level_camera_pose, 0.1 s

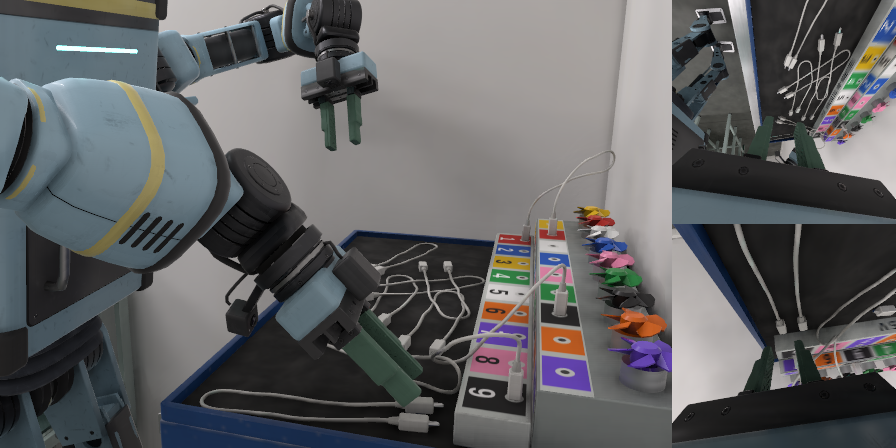R 61 260 504, 69 71 -12, 16 1 99, 30. L 11 105 962, 6 86 -50, 88 -28 -38, 30. Base. Camera 310, 0 24 97, 100 0 0
R515565376569571488516501599030 L503526490506586450588472462030 B500500500

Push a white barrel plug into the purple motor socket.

R515568376570571489516500599024 L503526490506586449588471462030
